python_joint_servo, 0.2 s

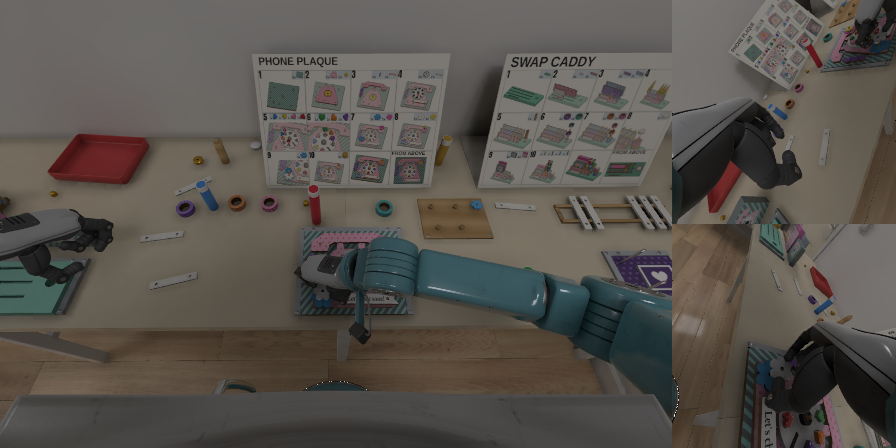R joints 41 25 -78 113 26 -61 23, 334 24 823, 0 0 -100, 50 86 0, 17, tips 17 24 107, 17 68 108, 6 45 63. L joints 71 104 -91 128 83 -29 -6, 338 387 953, 0 0 -100, -87 50 -1, 13, tips 17 -27 106, 18 -67 108, 6 -44 74. Torso joints 345. Base. Head 0 57. Camera 125 0 1387, 54 0 -84, 0 -100 0
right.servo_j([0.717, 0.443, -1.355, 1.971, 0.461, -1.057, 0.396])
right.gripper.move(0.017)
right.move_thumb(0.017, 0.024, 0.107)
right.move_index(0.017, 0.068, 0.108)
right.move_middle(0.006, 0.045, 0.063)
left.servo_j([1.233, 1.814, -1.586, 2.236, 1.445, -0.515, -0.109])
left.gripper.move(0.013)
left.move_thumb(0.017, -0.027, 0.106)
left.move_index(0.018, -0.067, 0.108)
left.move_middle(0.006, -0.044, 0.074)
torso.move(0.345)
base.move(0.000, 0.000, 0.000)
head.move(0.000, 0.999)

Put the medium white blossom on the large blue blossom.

right.servo_j([0.711, 0.442, -1.356, 1.969, 0.453, -1.052, 0.399])
right.gripper.move(0.002)
right.move_thumb(0.017, 0.028, 0.105)
right.move_index(0.018, 0.062, 0.106)
right.move_middle(0.006, 0.044, 0.063)
left.servo_j([1.233, 1.814, -1.586, 2.235, 1.446, -0.514, -0.111])
